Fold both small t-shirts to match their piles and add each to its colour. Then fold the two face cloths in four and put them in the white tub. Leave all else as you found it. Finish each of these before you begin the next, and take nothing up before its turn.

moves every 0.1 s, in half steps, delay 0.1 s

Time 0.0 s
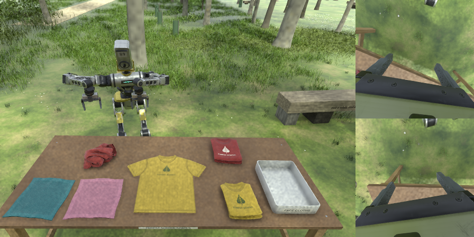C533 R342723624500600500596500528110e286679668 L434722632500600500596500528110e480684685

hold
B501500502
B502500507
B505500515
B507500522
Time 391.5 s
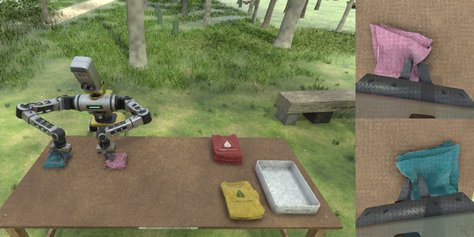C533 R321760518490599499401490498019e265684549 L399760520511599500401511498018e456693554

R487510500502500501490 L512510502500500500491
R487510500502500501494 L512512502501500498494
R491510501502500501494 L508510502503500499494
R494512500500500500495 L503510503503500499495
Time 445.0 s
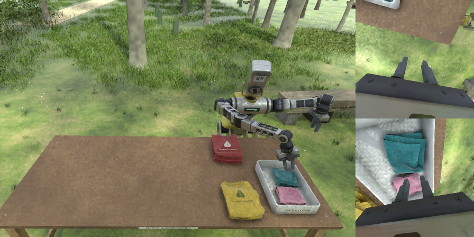C533 R675730480531593480595470505028e611690545 L732703544500600500498500600037e770680596

hold
R494494511506500502503 L484500510
R488488523513502506505 L467500518
R479482533518504510500 L448498529
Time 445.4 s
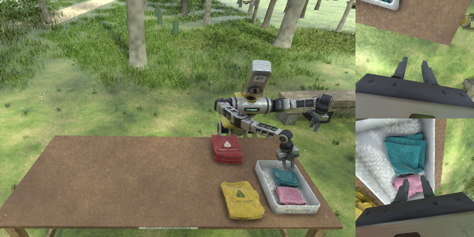C533 R673729483529594484596471503033e611689545 L729703546501600500498500600037e769680596

R476480542520506511504 L436498534500500500504
R472478548518508510500 L429498536
R471478549515510511504 L427500535502500501503
R471480549515512511500 L426500533e483470486
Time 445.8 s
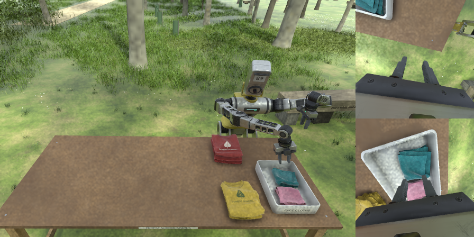C533 R668725492521598495598479495041e607686545 L715702553501600500498500600043e767676593

R473482550513514511500 L429500529
R478486541508512509500 L444500524
R484490529504508506500 L461500515
R493494515503504503500 L480500508
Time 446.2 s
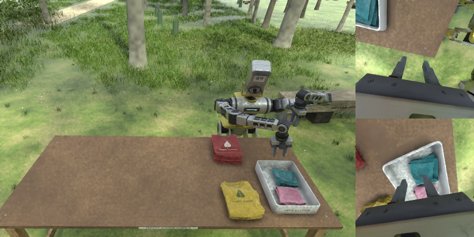C533 R663721501515599500598486485041e600683544 L703702558501600500498500600043e763670590

R498498506502502501503
L500500500499500502500
hold
hold
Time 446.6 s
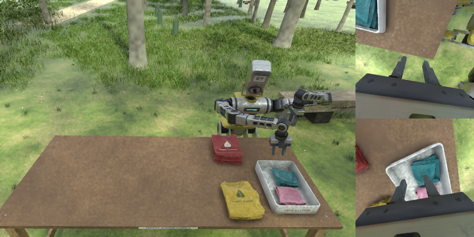C533 R663721501514599500598486484044e600683544 L702702559500600500498500600043e763670590

hold
R486492512501508503503 L500500500500500500505
R469482524501518503511 L500500500500500500511
R452470537503526503500
R443466546504532506507e430472509 L500500500500500500507
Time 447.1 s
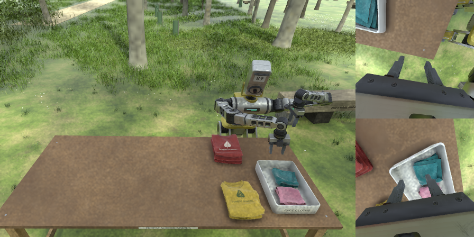C533 R659719505513599500596487476055e592681545 L702702558500600500498500600054e763670590

R439464551504536506500
R438468553504538506506 L500500500500500500506
R439472551504538506500
R439474550504538506507 L500500500500500500507
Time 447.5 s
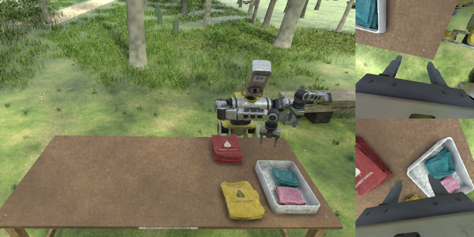C533 R646712516509600500587492451068e577676548 L702702558500600500498500600067e763670590

R440478548504538506500
R442480548503538505507 L500500500500500500507
R444482549503536505500
R446484548503536505507 L500500500500500500506
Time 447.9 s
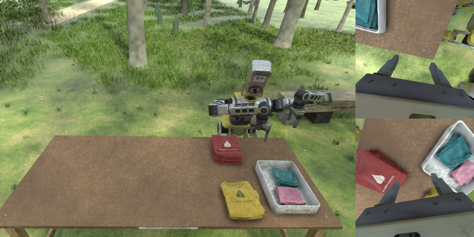C533 R634707526506600499570496429082e565673553 L702702558500600500498500600081e763670590

R447484546503538505500
R447486546503538505506e454474538 L500500500500500500507
R447488546503538505500e452474543
R445490547501538504505 L500500500500500500505
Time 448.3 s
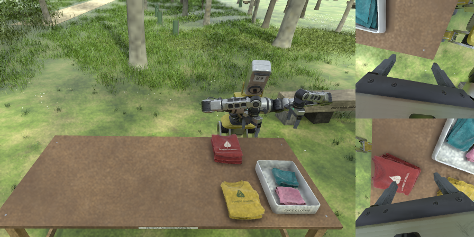C533 R622704536502600500548499412095e554668561 L702702558500600500498500600094e763670590

R443492546501538504500
R440494548501536503503 L500498500501500498504
R435498550502536501500
R433500550500536500500 L500500500500500500500
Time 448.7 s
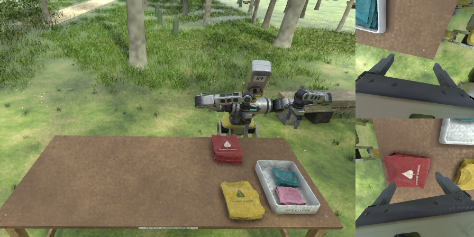C533 R610702547500600500522500403103e543669570 L702702558500600500498500600103e763670590

R445500541500530500500
R461500529500520500500
R479500514502510501500
L500500500500500500503
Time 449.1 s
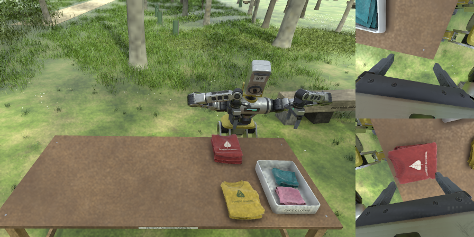C533 R599702555500600500503500400103e535672577 L702702558500600500498500600103e763670590

hold
hold
hold
hold
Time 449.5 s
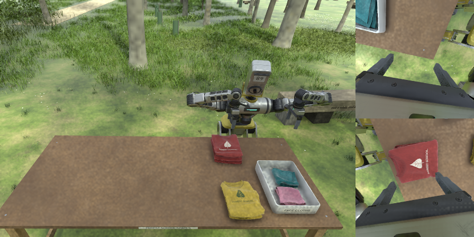C533 R599702555500600500503500400103e535672577 L702702558500600500498500600106e763670590

hold
hold
hold
hold
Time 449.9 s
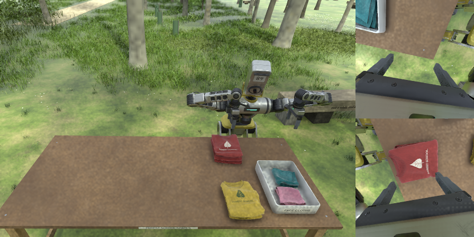C533 R599702555500600500503500400103e535672577 L702702558500600500498500600106e763670590

hold
hold
hold
hold
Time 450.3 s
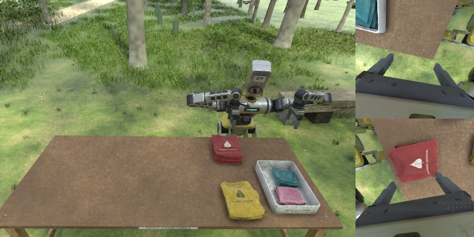C533 R599702555500600500503500400103e535672577 L702702558500600500498500600106e763670590

done
